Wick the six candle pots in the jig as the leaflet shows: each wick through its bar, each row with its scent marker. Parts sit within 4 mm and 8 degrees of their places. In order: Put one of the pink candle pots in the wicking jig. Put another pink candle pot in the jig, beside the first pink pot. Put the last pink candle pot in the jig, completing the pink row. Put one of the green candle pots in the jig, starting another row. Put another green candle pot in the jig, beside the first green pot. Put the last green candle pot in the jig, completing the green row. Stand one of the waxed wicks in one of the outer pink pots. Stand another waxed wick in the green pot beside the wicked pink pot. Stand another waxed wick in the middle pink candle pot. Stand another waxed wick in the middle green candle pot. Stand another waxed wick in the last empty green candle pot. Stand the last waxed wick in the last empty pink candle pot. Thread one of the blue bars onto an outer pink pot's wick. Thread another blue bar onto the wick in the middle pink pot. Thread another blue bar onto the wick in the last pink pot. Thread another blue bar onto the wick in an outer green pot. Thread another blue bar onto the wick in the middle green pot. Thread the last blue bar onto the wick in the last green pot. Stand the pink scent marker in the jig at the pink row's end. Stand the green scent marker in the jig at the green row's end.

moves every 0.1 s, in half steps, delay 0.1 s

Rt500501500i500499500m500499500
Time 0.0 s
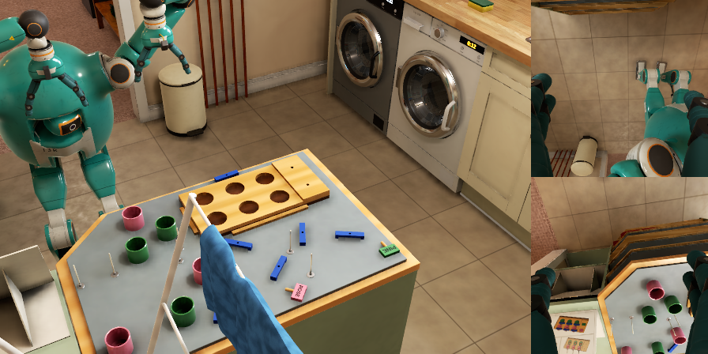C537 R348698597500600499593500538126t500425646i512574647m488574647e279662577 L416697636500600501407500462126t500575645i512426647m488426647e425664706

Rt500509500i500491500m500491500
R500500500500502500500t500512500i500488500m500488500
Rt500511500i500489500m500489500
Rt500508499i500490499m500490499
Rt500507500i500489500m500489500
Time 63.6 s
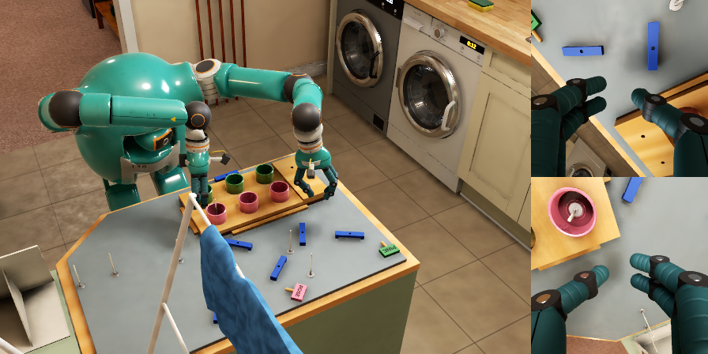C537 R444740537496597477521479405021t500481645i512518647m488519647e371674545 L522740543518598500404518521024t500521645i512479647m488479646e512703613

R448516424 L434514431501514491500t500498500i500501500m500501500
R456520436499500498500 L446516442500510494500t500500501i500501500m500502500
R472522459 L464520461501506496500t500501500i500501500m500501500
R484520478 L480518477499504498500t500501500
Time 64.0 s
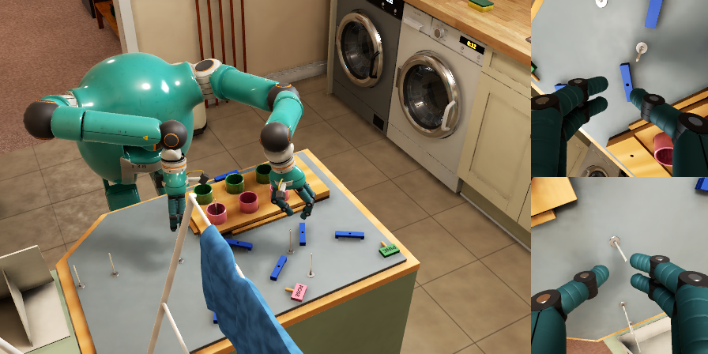C537 R434743521497597476521477405021t500481645i512518647m488519647e361677539 L509743530524597500407523530021t500519646i512481647m488481646e502704602

R493514492 L491512490
hold
R500500500
hold
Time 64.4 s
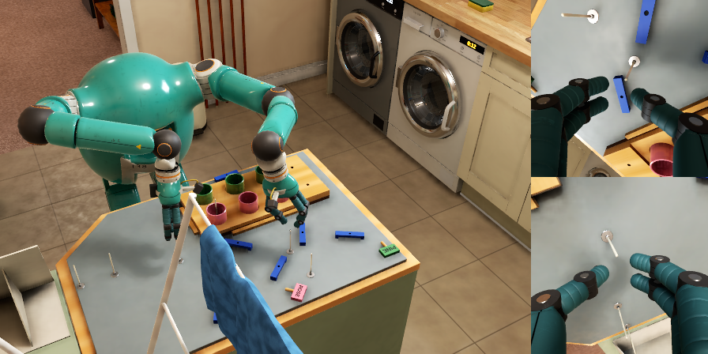C537 R432746520498597476521477405021t500481645i512518647m488519647e360678539 L508745528524597499408523531021t500520646i512482647m488481646e501704601

R502500499t500504500i500495500m500495500
R502510499t500505500e503498501
R502522499i500495500m500495500e504504499
R502530499t500505500i500494500m500494500e503508497
R500532500t500505500i500494500m500494500
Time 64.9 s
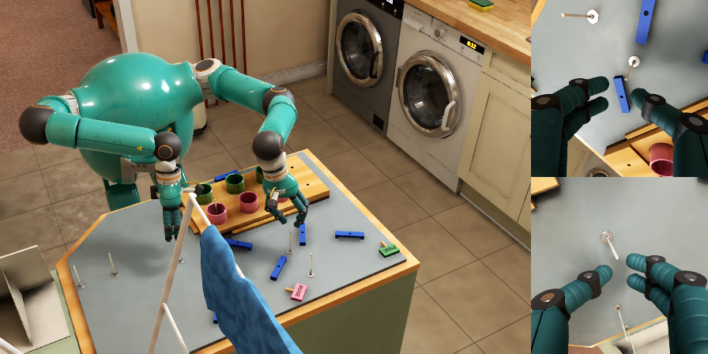C537 R433749520497597476521477405012t500485645i512514647m488514647e361679538 L508745528524597499408523531021t500520646i512482647m488481646e501704601

R500526500t500505500i500494500m500494500
R498522501t500505500i500494500m500494500
R500516500t500505500i500495500m500494500
R500510500t500503500i500498500m500498500
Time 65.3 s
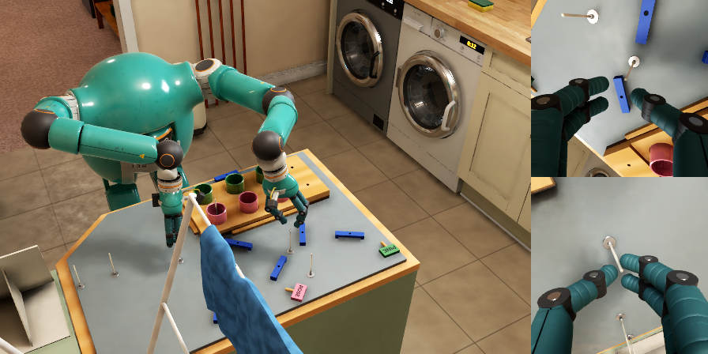C537 R433754520497597476521477405000t500491645i512507647m488507647e361681538 L508745528524597499408523531021t500520646i512482647m488481646e501704601

Rt500501499i500498499m500498499
Rt500501499i500496498m500498499
hold
Ri500497499
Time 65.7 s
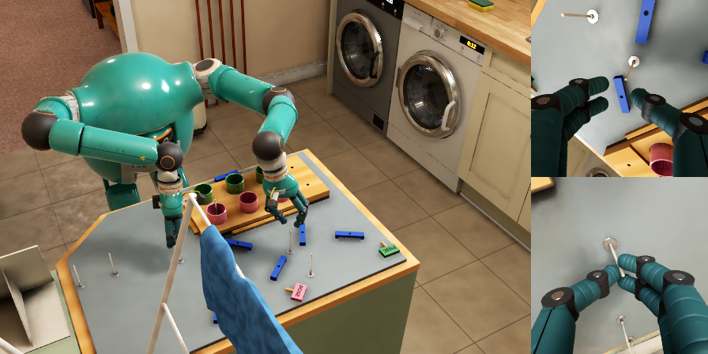C537 R433755520498597476521477405000t500493645i512506647m488505646e361681537 L508745528524597499408523531021t500520646i512482647m488481646e501704601

hold
R500498500
R500490500
R501476504
R505458515500496500500
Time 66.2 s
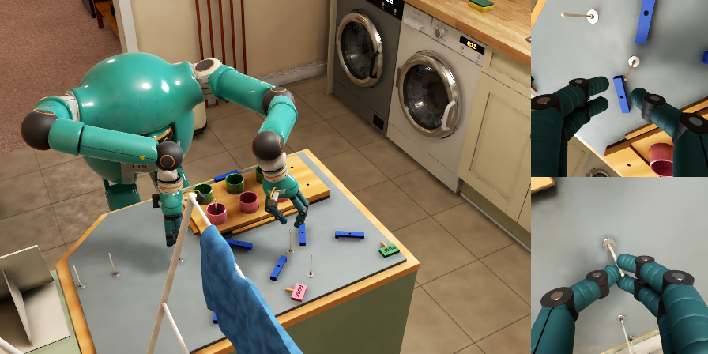C537 R433752520498597476521477405000t500493645i512506647m488504646e361680538 L508745528524597499408523531021t500520646i512482647m488481646e501704601

R509446533500494500500
R513448559500490500500
R515458579500488500500e510464524
R518468589500488500500e517466526
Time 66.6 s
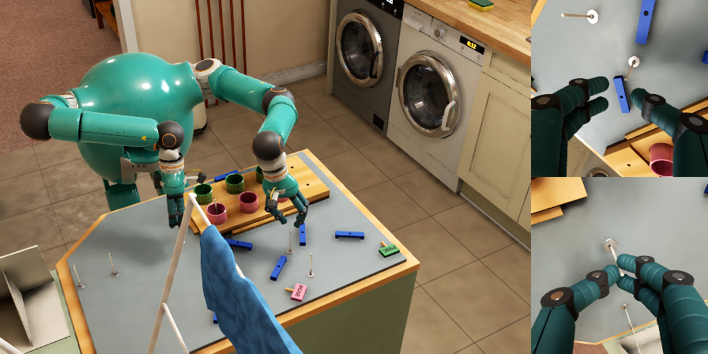C537 R435742531500597476527477407000t500493645i512506647m488504646e362674541 L508745528524597499408523531021t500520646i512482647m488481646e501704601

R519478593500488500500e523472524
R520484594500486500500e527476525
R521488596500486500500e531480526
R520492594501488502500e535494518
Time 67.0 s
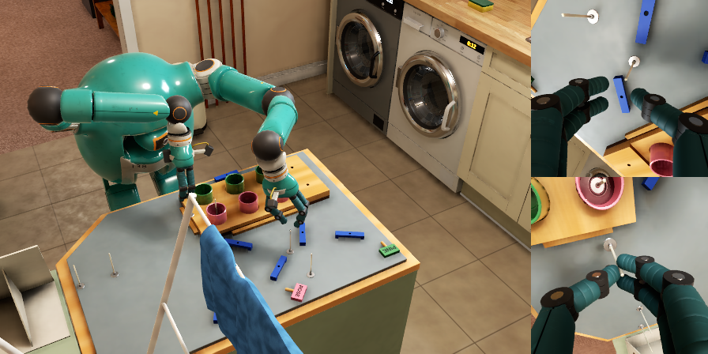C537 R440738552502597475536476410000t500493645i512506647m488504646e367668547 L508746528524597499408523531021t500520646i512482647m488481646e501705601

R521494596503488501500e540504514
R521500596502488499500
R518506589500490500500e547506521
R510530558e539526502
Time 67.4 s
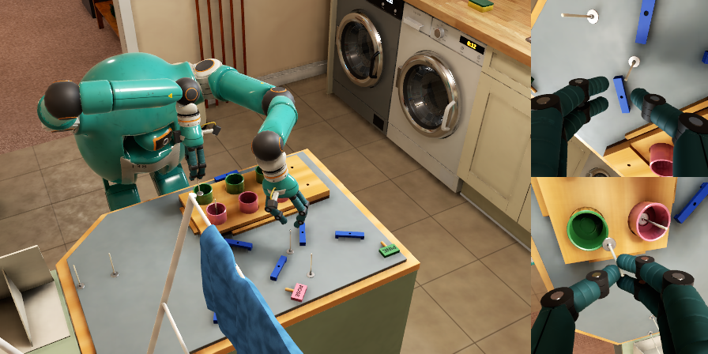C537 R444738572504597475544476413000t500493645i512506647m488504646e377669551 L508745528524597499408523531021t500520646i512482647m488481646e501704601

R504552524
R501550504
R500532500
R501516502502498499500
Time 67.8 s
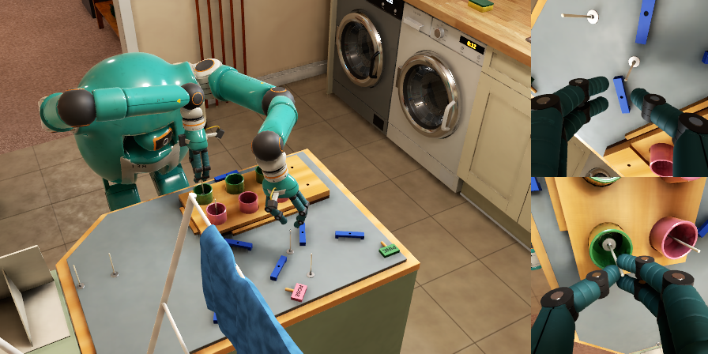C537 R445747575504597475544476414000t500493645i512506647m488504646e381674550 L508745528524597499408523531021t500520646i512482647m488481646e501704601

hold
hold
hold
R499502498499500503500
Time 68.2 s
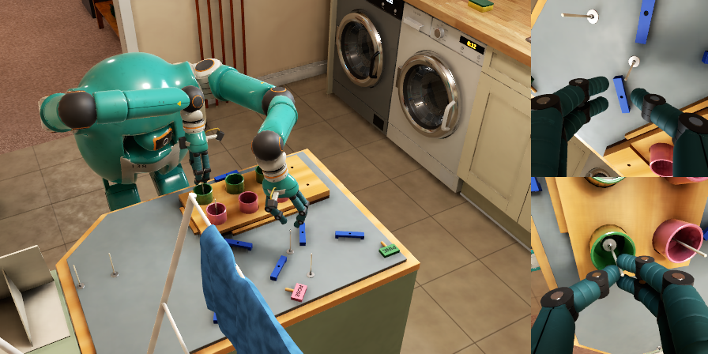C537 R445748575504597476545477414000t500493645i512506647m488504646e381675549 L508745528524597499408523531021t500520646i512482647m488481646e501704601

R501506497500500506500
R502508499499500504500
R500508500
R500506500 L500500500
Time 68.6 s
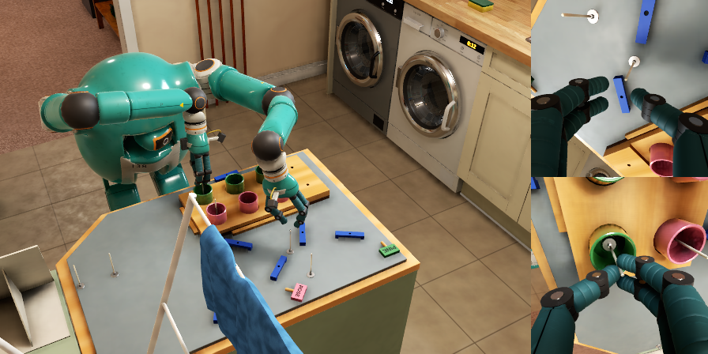C537 R445749575502597476545478414000t500493645i512506647m488504646e383676550 L508745528524597499408523531021t500520646i512482647m488481646e501704601

R500506500
R500506500
R500508500
hold
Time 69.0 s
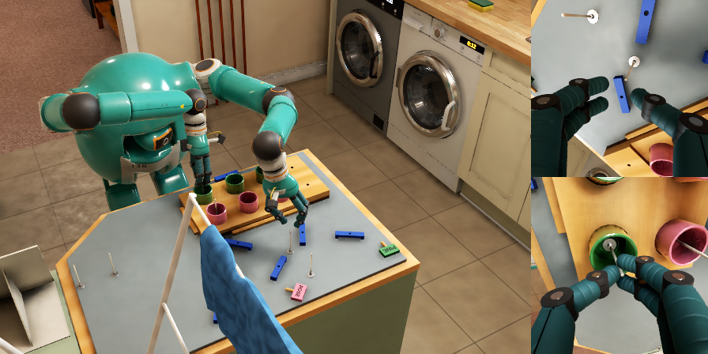C537 R445750575502597476546477414000t500493645i512506647m488504646e383676550 L508745528524597499408523531021t500520646i512482647m488481646e501704601

hold
hold
Rt500501500i500499500 L501514502t500495500i500505500m500505500
Rt500501500i500499500 L499526504
R500498500t500498500i500502500m500502500 L499536504t500495500i500505500
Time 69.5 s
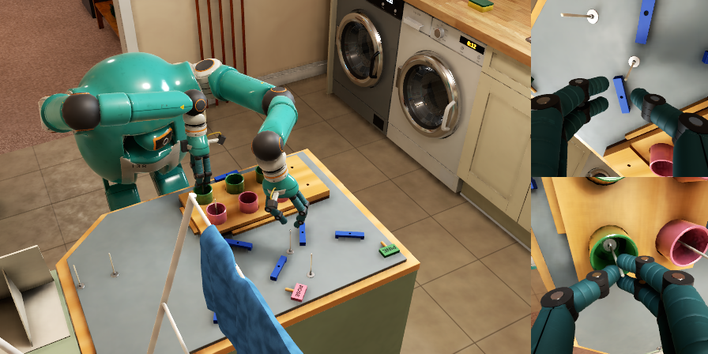C537 R445751575502597476546477414000t500493645i512506647m488504646e383677550 L508747528524597499408523531018t500518646i512483647m488483646e502706601

R500494500t500497500i500503500m500503500 L501536502t500495500i500505500m500505500
R500484500t500495500i500504500m500505500 L501532502t500495500i500505500m500505500
R499472498t500492500i500509500m500510500 L500526500t500495500i500505500
R499458498t500491500i500510499m500512500 L500518500t500495500i500505500m500505500
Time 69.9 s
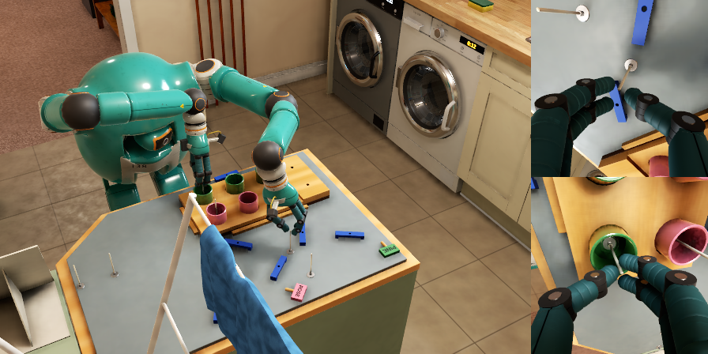C537 R445748575502597476546478414002t500489645i512509647m488507646e382675550 L508754528524597499408523531006t500512646i512489647m488489647e503709602

R498448494500498500500 L500512500t500495500i500505500m500505500
R481460473501492502500i500505500 L500506500t500495500i500505500m500505500
R460480448503484501500e437496468 Lt500498499i500501499m500501499
R443494426504474501500t500499500e411508453 Li500501499
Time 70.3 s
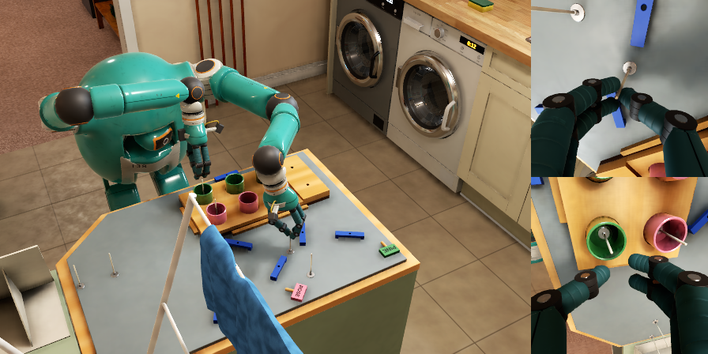C537 R442739571502597476549478416019t500481645i512518646m488518646e374673547 L508757529524597499408523531000t500507646i512493647m488494647e503710602

R435498416504466501500e397520449 Lm500499500
R436500413504464499500e395528454 Lt500498499i500503499m500501500
R438500417502462499500e399528465 L500496500
R441502420502462499500e402526475 L501488502m500501500
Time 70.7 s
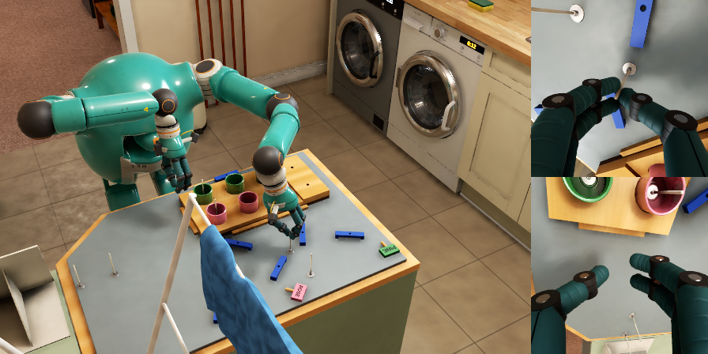C537 R429739553508598480568480430021t500481645i512518647m488518646e351678537 L507757528524597499408523531000t500507645i512493646m488494646e503710602

R443502426502462499500 L497474505t500499500
R444500425502462499500 L490456514
R444502424500460500500 L479446528502500499500
R443504422499460498500 L463446548i500502500e522460531
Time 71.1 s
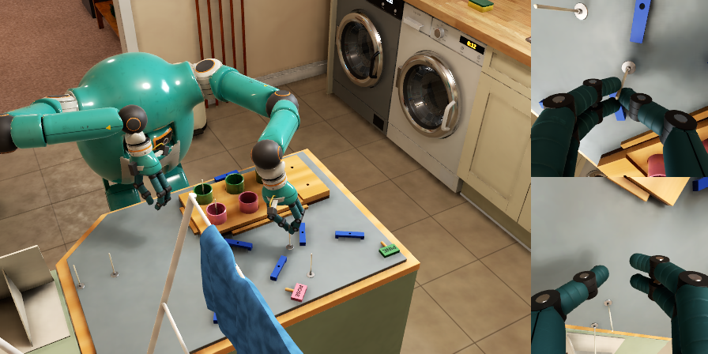C537 R416739537514598485585481452021t500481645i512518647m488518646e332684535 L506750530524597499408524531000t500507645i512494646m488494646e505706604

R441506422499462496500 L450456567e528444548
R438508419499462496500 L443466577e528438554
R437510415497462497500e435522513 L440476580e521444552
R441516422497468497500e449518512 L440486580e519460546
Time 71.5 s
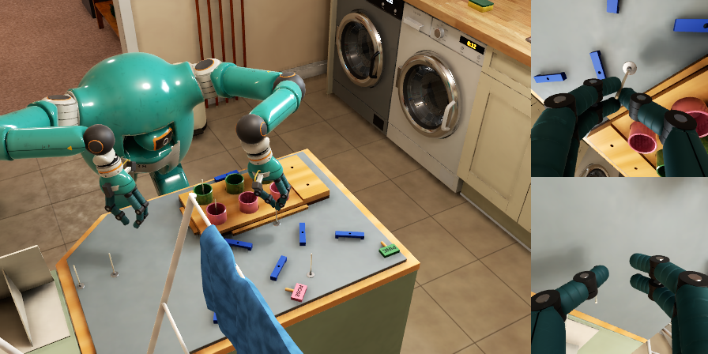C537 R403741520520597489595478478021t500481645i512518647m488518646e316690537 L495741545525597499408524531000t500507645i512493647m488494646e510694615

R452520436497476499500e463516510 L440490582e520474542
R467524456497484499500 L438498583e515484533
R484522476499490498500 L443504577
R493514490 L462528552
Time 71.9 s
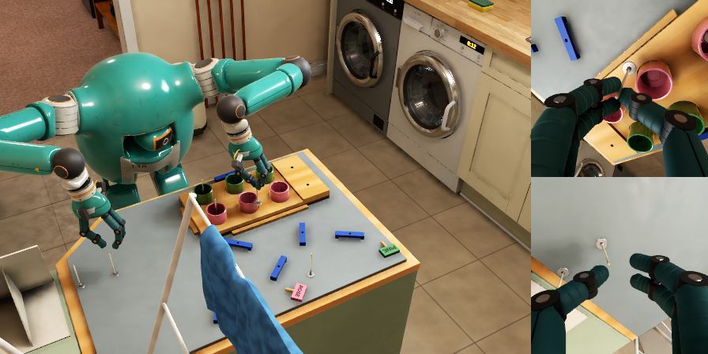C537 R394745507523597491597476494021t500481645i512518647m488518646e310693538 L482739562525597499408524531000t500507645i512494647m488494646e514690622

L482552523
L496552506
L500534500
L500516500
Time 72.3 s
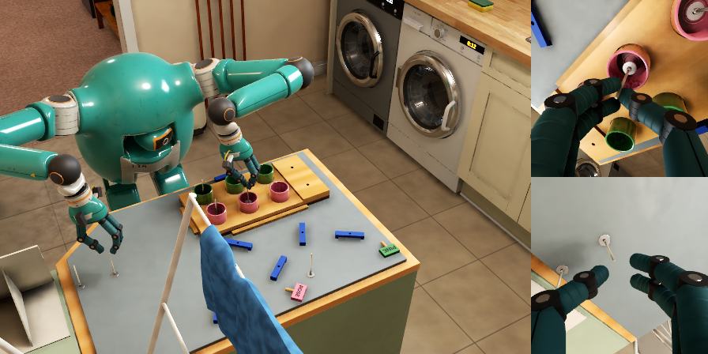C537 R393746507523597492597476495021t500481645i512518647m488518646e310694538 L479748567525597499408524531000t500507645i512494647m488494646e515694623

hold
hold
hold
L501504497501500502500
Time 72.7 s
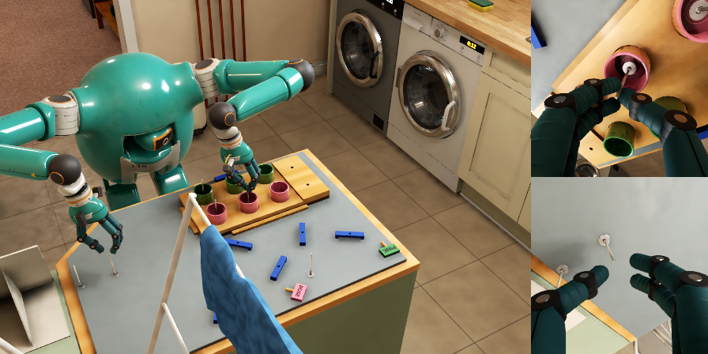C537 R393746507523597492597476495021t500481645i512518647m488518646e310694538 L479749567525597500408524531000t500507645i512494647m488494646e515694622

L501508496503500503500
L501510497
L502508499
L500506500
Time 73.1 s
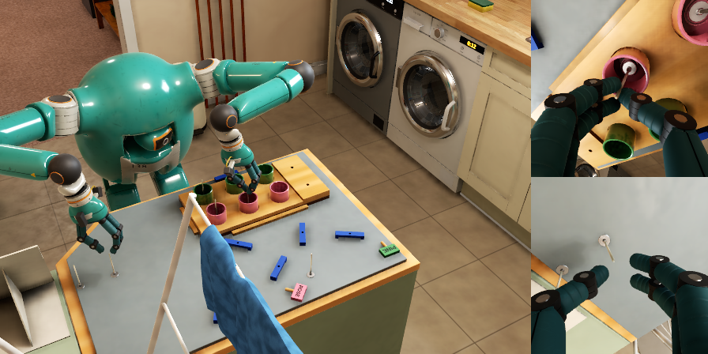C537 R393746507523597492597476495021t500481645i512518647m488518646e310694538 L479751567523597501408522531000t500507645i512494647m488494646e516695622

L500506500
L500508500
L500508500
hold
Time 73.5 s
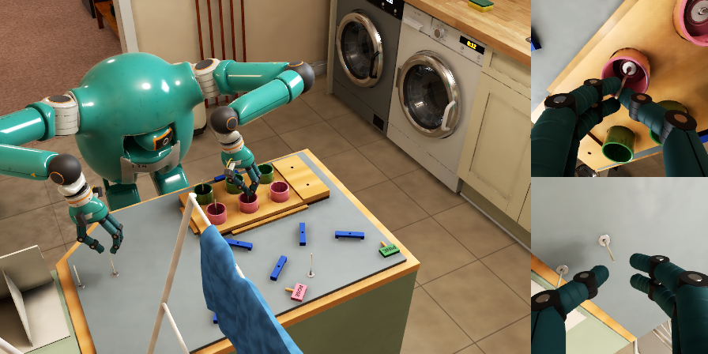C537 R393746507523597492597476495021t500481645i512518647m488518646e310694538 L479752567523597501408522531000t500507645i512494647m488494646e516696622

hold
hold
R497510497t500504500i500495500m500496500 Li500501499
R496520495 L500500500t500501500i500501500
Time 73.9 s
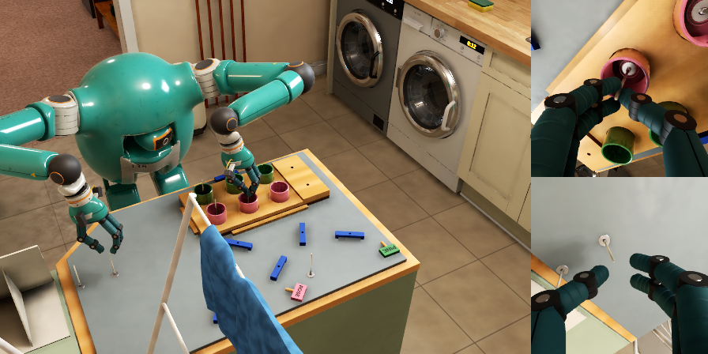C537 R393747507523597492597476495020t500481645i512518647m488518646e310694538 L479753567523597501408522531000t500507645i512494647m488494646e516696622

R496528495t500504500i500495500 L500498500t500502500i500498500m500498500
R497528499t500504500i500495500m500496500 L500494500t500503500i500497500m500497500
R498526501t500504500i500495500m500496500 L500484500t500504500i500495500m500495500
R500520500t500504500i500495500m500496500 L500472500t500508500i500491500m500491500
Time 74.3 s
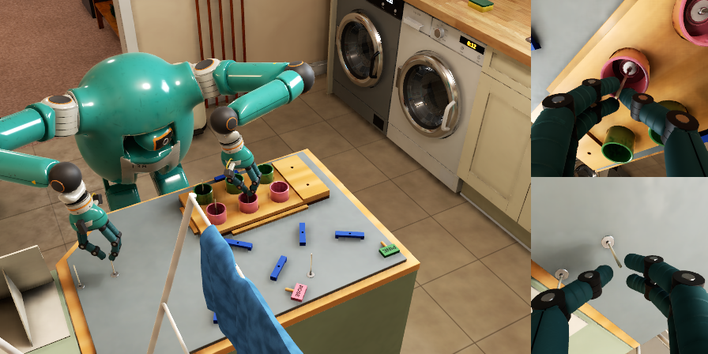C537 R392753506523597492597476495009t500486645i512512647m488513646e309696538 L479751567523597501408522531001t500509645i512491647m488492646e516695622

R500514500t500504500i500495500m500496500 L500458500t500510500i500490500m500490500
R500508500t500504500i500495499m500496500 L504448499
R500504500t500504500i500495499m500496500 L525454488501500502500
R500502500t500504500i500497500m500496500 L550470473500500506500e505490515
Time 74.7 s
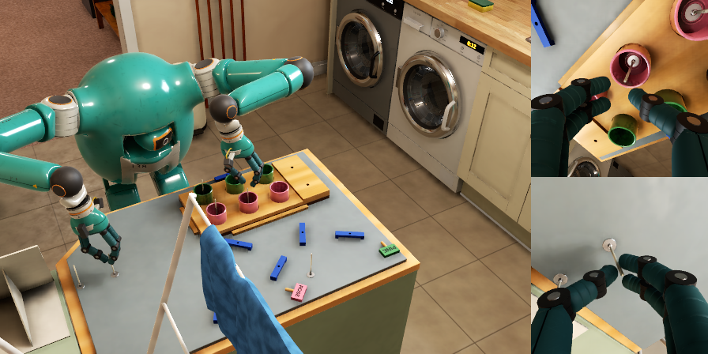C537 R392755506523597492597476495000t500491645i512506646m488509646e309697538 L481741566523597501407521531020t500519645i512482647m488483646e515692623

Rt500504500m500496500 L574484462499500511500
Rt500500499i500499500m500500499 L587492457498500513500
Rm500501500 L590496454498500513500
R500498500t500501500i500496499m500499500 L590496454498500513500
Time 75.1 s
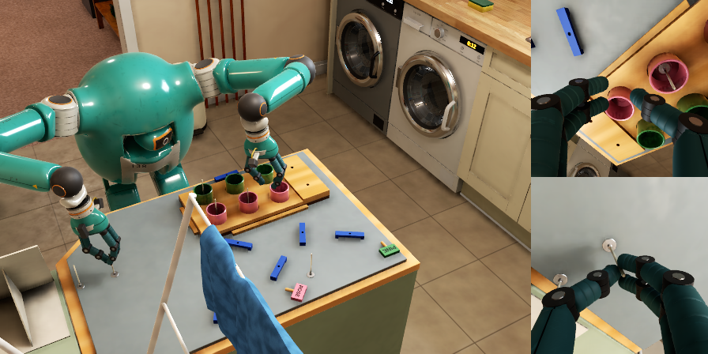C537 R393755506523597492597476495000t500492645i512506647m488506646e309696538 L498739557513599501406512531021t500519645i512481647m488482646e517693625

R500488500t500502500m500499500 L590498454498500513500
R503472501i500497499 L588500455498500513500
R512452511 L579502460499500511500
R524438524 L566500464498500507500
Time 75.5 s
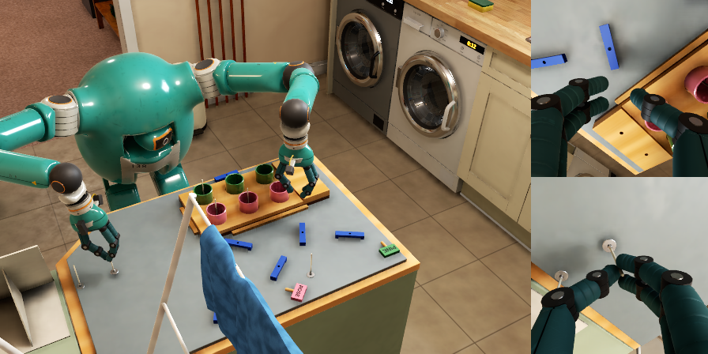C537 R394749507523597492597476495000t500492645i512505647m488506646e310695538 L517739547502600501405502531021t500519645i512481647m488482646e515696620

R541438543e530470497 L548500474499500504500
R558446561 L532500483
R568460573501498502500 L516500491
R571472576
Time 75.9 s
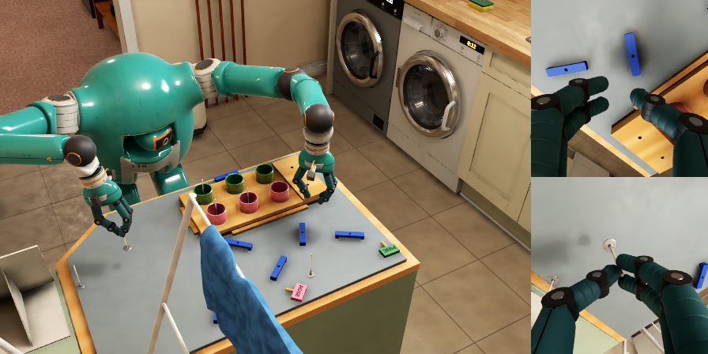C537 R405738519523597492597477495000t500492645i512505647m488506646e318689536 L524739543500600501405500531021t500519645i512481647m488482646e511697615

R573480577500500500500e565474492
R574486579 L500500500498500501500
R574490579
R574494579
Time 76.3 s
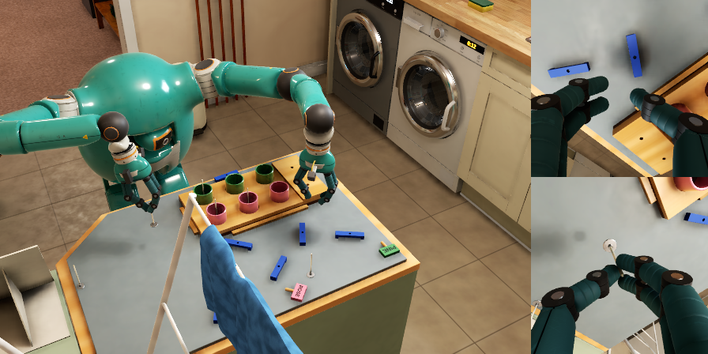C537 R421734536523597491597477495000t500492645i512505647m488506646e333684535 L524739543500600500405500531021t500519645i512481647m488482646e512697615

R573498577e583482503 L500500500
R574498579e585478510
R574500579e589480515
R573502577e588484520
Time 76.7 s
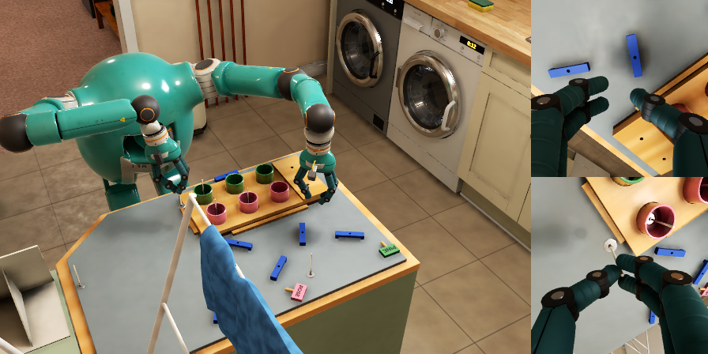C537 R437734553523597491597477495000t500492645i512505647m488506646e352680536 L524739543500600500405500531021t500519645i512481647m488482646e512697615

R575500577e590488526
R574502579e590490532
R574504579e591488540
R573506577
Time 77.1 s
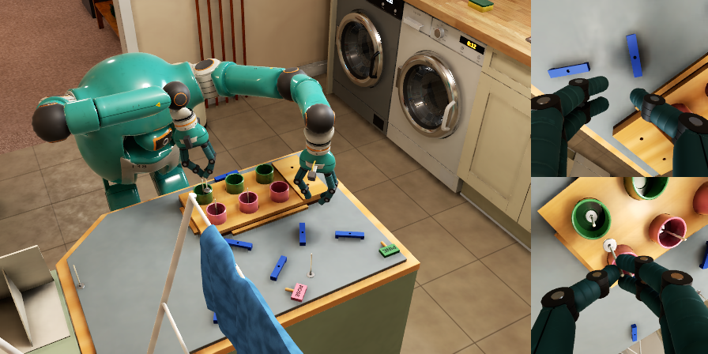C537 R454734570523597492597477495000t500492645i512505647m488506646e372677543 L524739543500600500405500531021t500519645i512481647m488482646e512697615

R573510577
R570518574
R545540549
R517560520e526520508
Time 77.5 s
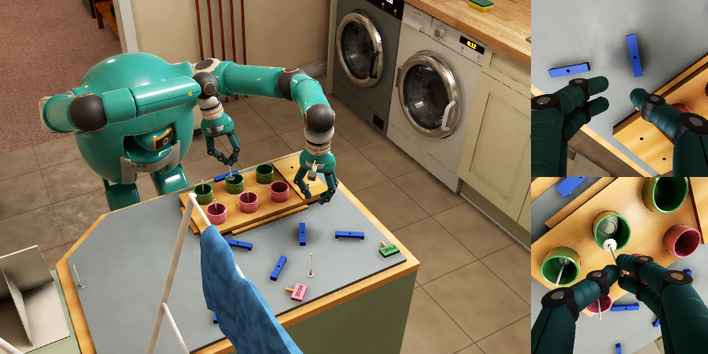C537 R467739585523597492597477495000t500492645i512505647m488506646e389679552 L524739543500600500405500531021t500519645i512481647m488482646e512697615

R501556502
R500536500
R500516500
hold
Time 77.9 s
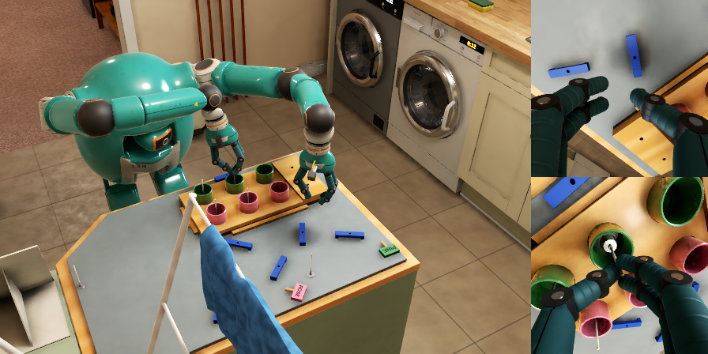C537 R468748585523597492597477495000t500492645i512505647m488506646e390682552 L524739543500600500405500531021t500519645i512481647m488482646e512697615

hold
hold
R501504502499500503500
R501506504497500505500
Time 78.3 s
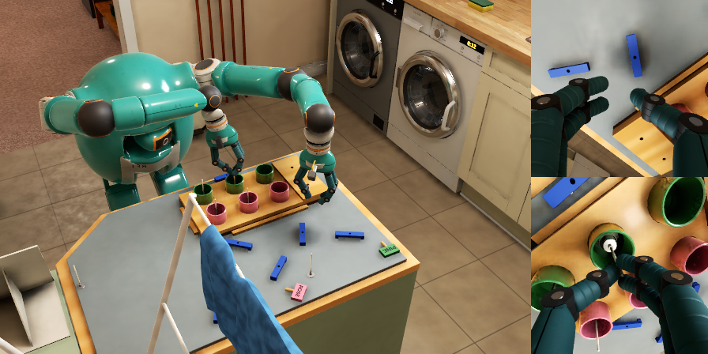C537 R468748585523597492597477495000t500492645i512505647m488506646e391683552 L524739543500600500405500531021t500519645i512481647m488482646e512697615

R501508504497500503500
R501508502
R500506500
R500504500
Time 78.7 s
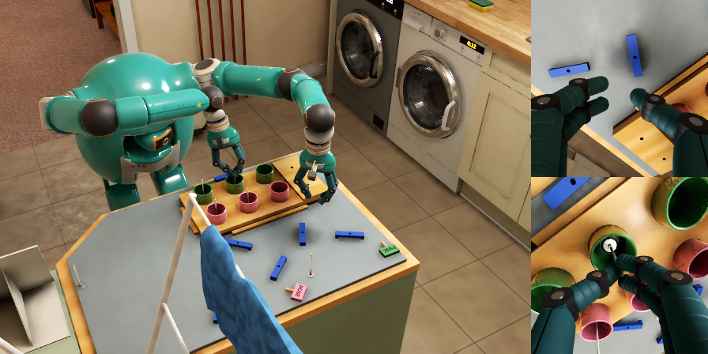C537 R468750585521597490598478496000t500492645i512505647m488506646e392683553 L524739543500600500405500531021t500519645i512481647m488482646e512697615

R500506500
R500508500
hold
hold
